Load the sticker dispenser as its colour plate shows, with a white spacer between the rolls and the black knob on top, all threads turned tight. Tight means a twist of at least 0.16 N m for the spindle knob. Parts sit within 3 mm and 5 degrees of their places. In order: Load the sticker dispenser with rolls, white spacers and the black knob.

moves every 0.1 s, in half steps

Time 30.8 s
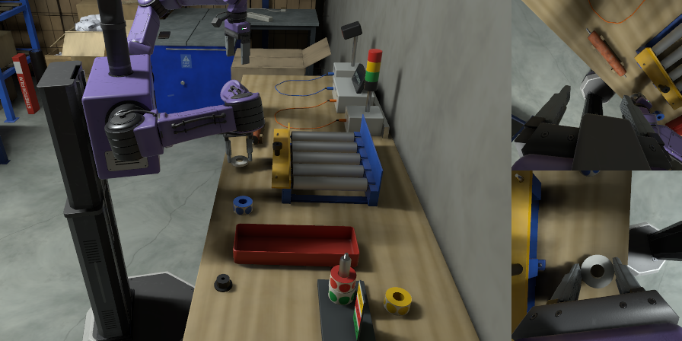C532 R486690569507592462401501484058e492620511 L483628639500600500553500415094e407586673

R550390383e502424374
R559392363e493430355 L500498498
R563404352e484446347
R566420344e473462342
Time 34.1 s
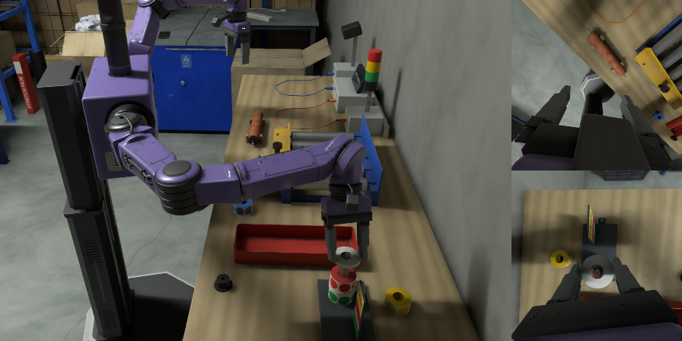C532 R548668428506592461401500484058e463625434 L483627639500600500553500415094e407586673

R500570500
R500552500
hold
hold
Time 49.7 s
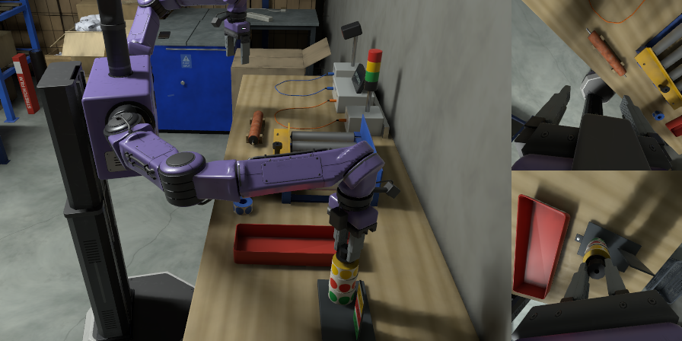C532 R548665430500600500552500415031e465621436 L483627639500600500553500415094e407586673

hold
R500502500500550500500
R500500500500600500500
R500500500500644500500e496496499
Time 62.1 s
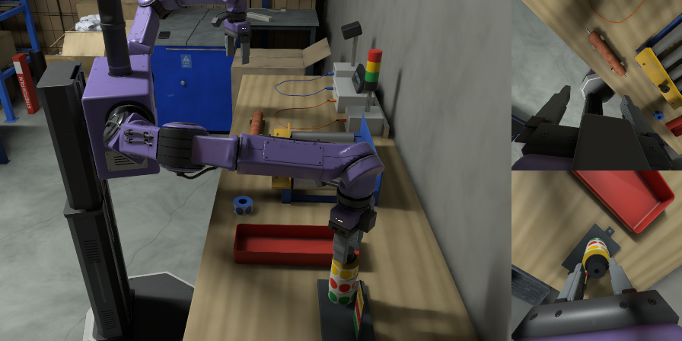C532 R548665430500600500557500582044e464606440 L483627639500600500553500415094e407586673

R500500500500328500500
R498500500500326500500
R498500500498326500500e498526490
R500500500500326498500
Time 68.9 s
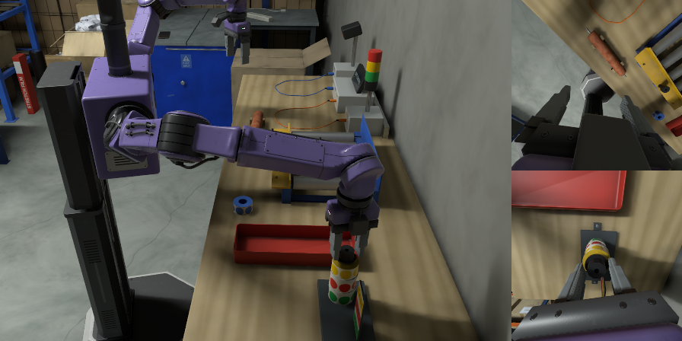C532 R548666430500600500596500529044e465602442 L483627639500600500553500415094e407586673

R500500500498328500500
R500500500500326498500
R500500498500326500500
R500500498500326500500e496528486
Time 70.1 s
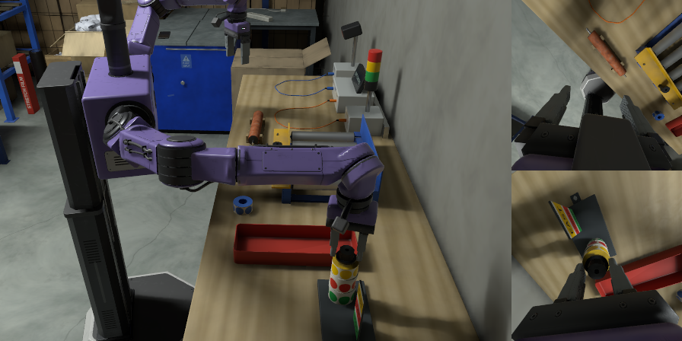C532 R548666430500600500401500516044e464612437 L483628639500600500553500415094e407586673

R500500500500326500500
R500498500500326500500
R500500500500328500500
R500500500500328498500
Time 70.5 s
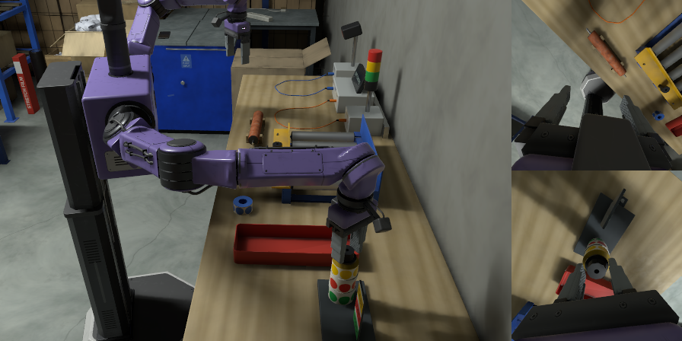C532 R548666430500600500426500432044e464614437 L483627639500600500553500415094e407586673

R500500500500328498500e497520494
R500500500500328498500
R500500500500328500500
R500500500498330500500
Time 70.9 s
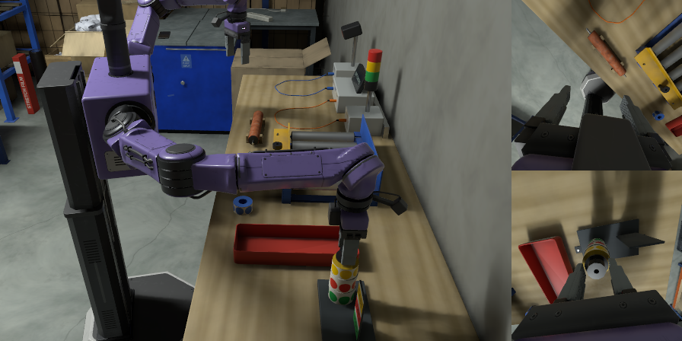C532 R548666430500600500507500400044e464616436 L483627639500600500553500415094e407586673

R500500500500366500500
R500498500500416500460
R498500500500460500460
R500500500500486500465
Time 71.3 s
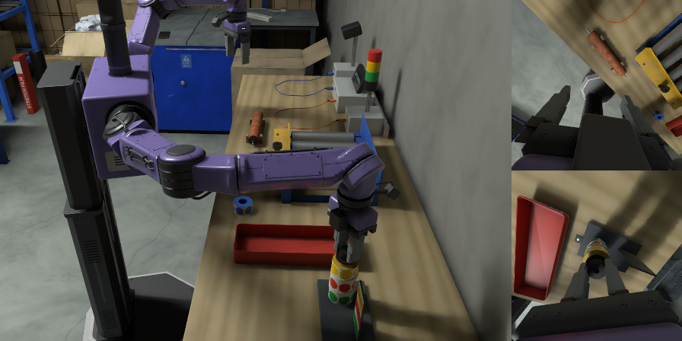C532 R548666430500600500551500414031e464617436 L483628639500600500553500415094e407586673

hold
R500500500500502500500
R500500500500540500500e498508498
R500500500500590500500
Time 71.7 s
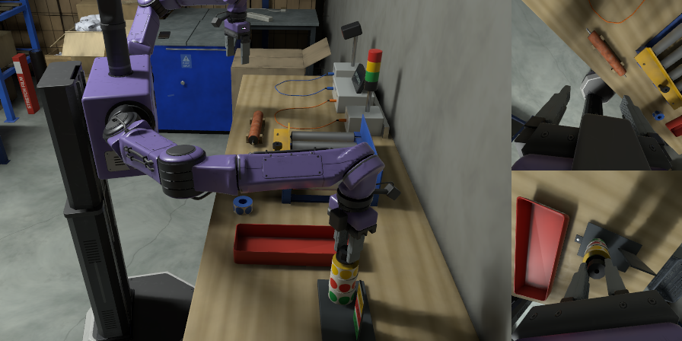C532 R548666430500600500546500411031e464617436 L483627639500600500553500415094e407586673

R500500498500634500500
R500500498500658500500
R500500498500666500500
R500500498500670500500
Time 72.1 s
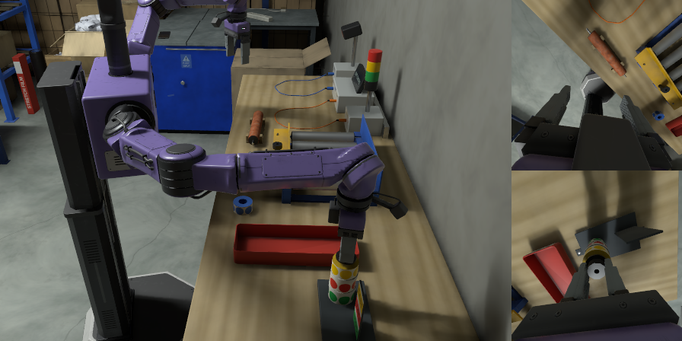C532 R548666430500600500469500405031e464617436 L483628639500600500553500415094e407586673

R500500500500670500500
R500500500500672500500
R500500500500672500500e498490502
R500500500500672500500
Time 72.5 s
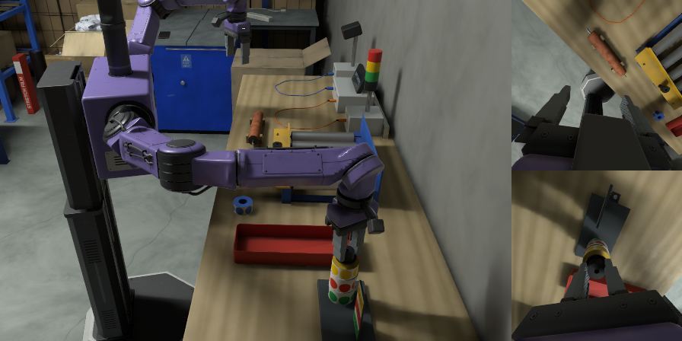C532 R548666430500600500407500464031e464614437 L483628639500600500553500415094e407586673

R500500500502672500500
R500500500502672500500
R500500498502672500500
R500500498502670500500e500490502
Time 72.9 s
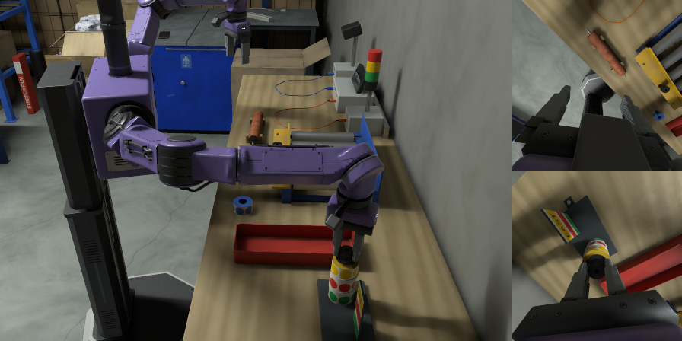C532 R548666430500600500413500550031e464612437 L483627639500600500553500415094e407586673

R500500498502670500500
R500500500500670500500
R500500500500672500500
R500500500502672500500
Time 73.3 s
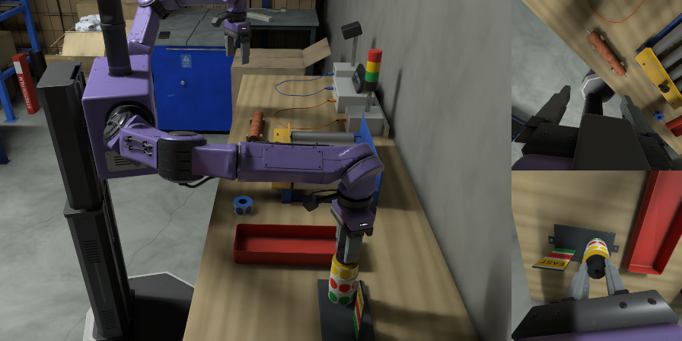C532 R548666430500600500484500599031e464610438 L483627639500600500553500415094e407586673

R500500500502672500500e503480508
R500500498502672500500
R500500498502672500500
R500500498502672500500e502480510
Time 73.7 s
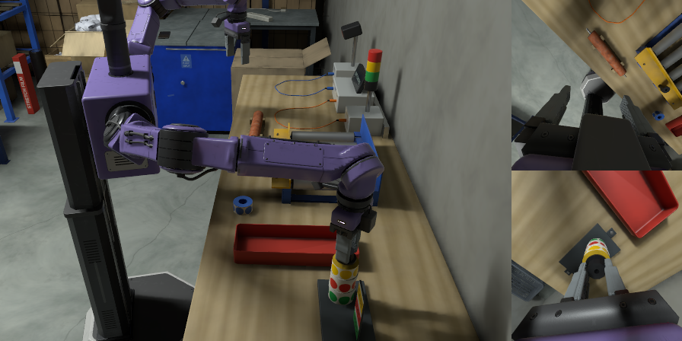C532 R548666430500600500567500575031e464606439 L483628639500600500553500415094e407586673

R500500498502672500500
R500500498502670500500
R500500498502670500500e504476514
R500500498500672500500
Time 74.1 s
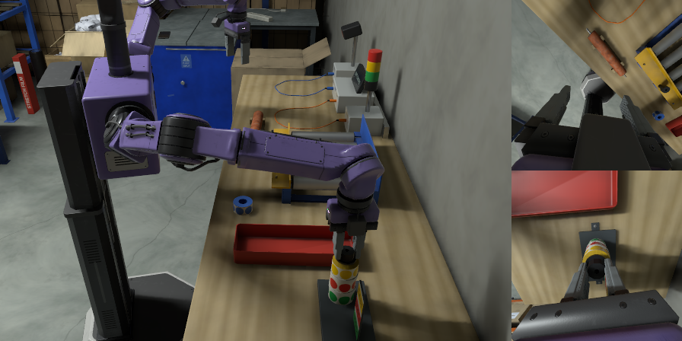C532 R548666430500600500600500496031e465603442 L483627639500600500553500415094e407586673

R500500498500672500500
R500500500500670500500
R500500500500656500500e512458539
R498502500500640500500e524446561
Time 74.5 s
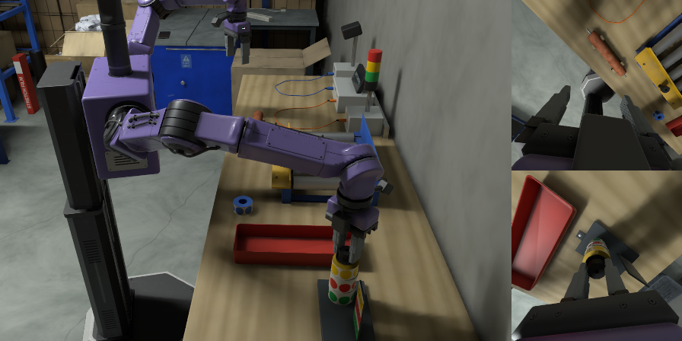C532 R548666430500600500562500422031e466598446 L483627639500600500553500415094e407586673

R498502500500624502500e543436603
R500500498500594500500e545444606 L500500500
R500500498498560500500
hold
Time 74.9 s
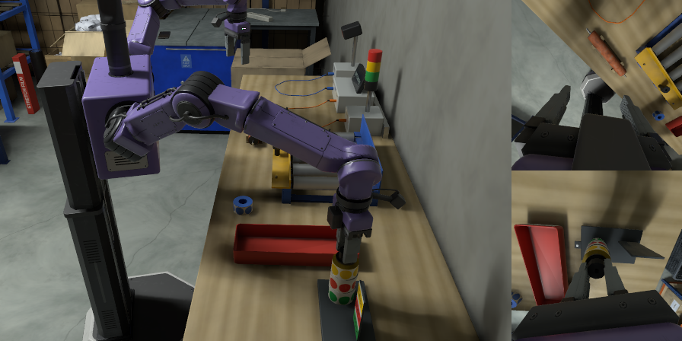C532 R547666430500600501519500402029e472589459 L483628639500600500553500415094e407586673

hold
hold
hold
R502498498500502500523
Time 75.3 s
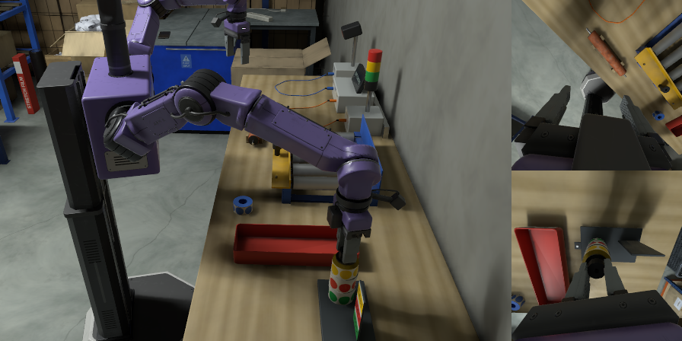C532 R547666430500600500517500401034e473589461 L483627639500600500553500415094e407586673

hold
hold
hold
hold
R498476502
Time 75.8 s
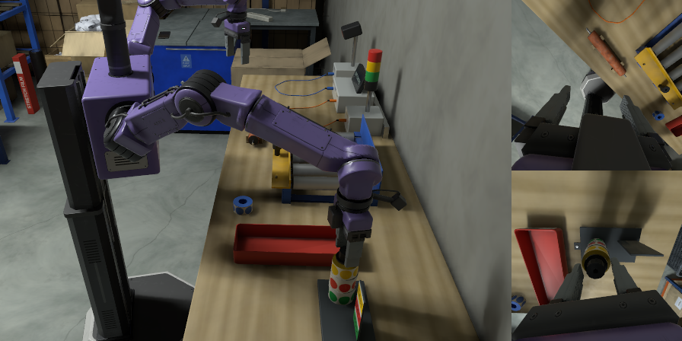C532 R548666430500600501516501401052e473589461 L483627639500600500553500415094e407586673

R498446502e497480521
R480408511e477450534
R453382526e458420555
R431382535e444406568
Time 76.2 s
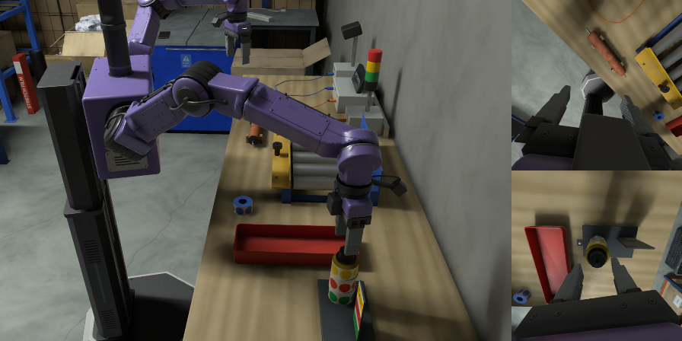C532 R546656431500600501516501401052e471583465 L483628639500600500553500415094e407586673

R423398539e443412576
R438430528e457438564
R462462516
hold
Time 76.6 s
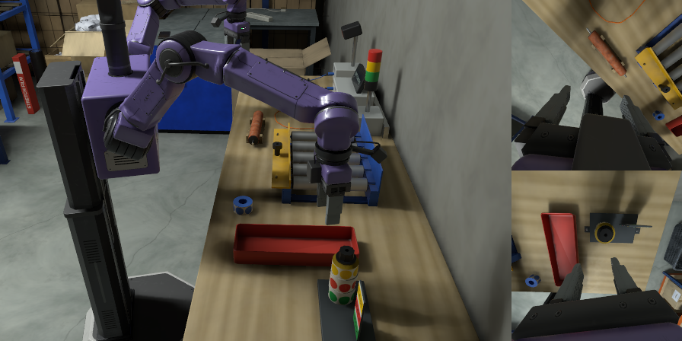C532 R536642436501600500516500401052e463572474 L482628639500600500553500415094e407586673

hold
hold
hold
hold
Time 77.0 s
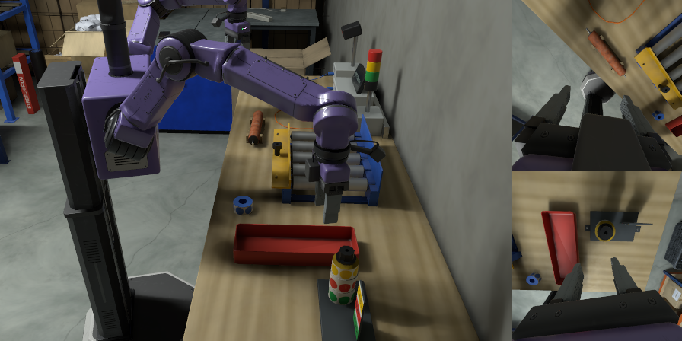C532 R535642436500600501516501401052e463572475 L483627639500600500553500415094e407586673

hold
hold
hold
hold
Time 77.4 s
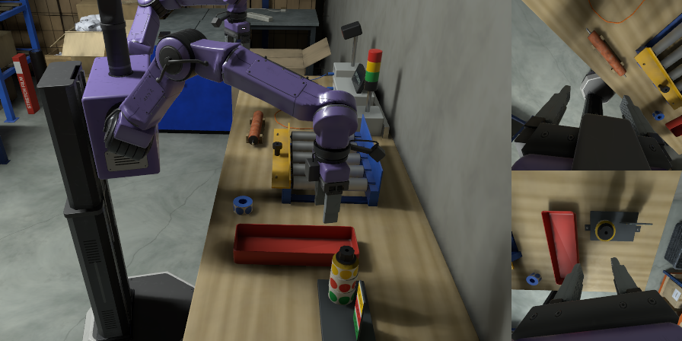C532 R535642436500600501516501401052e463572475 L483627639500600500553500415094e407586673

hold
hold
hold
hold
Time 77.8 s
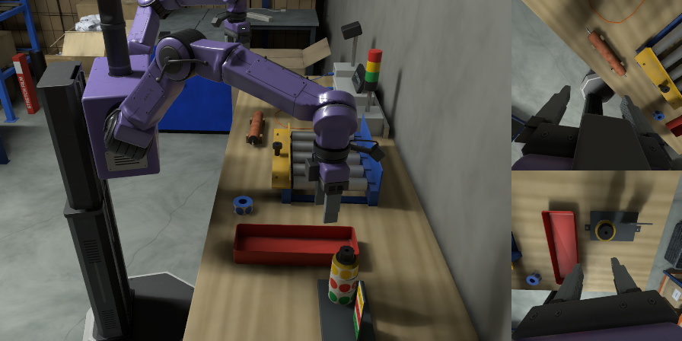C532 R535642436500600501516501401052e463572475 L483627639500600500553500415094e407586673

done
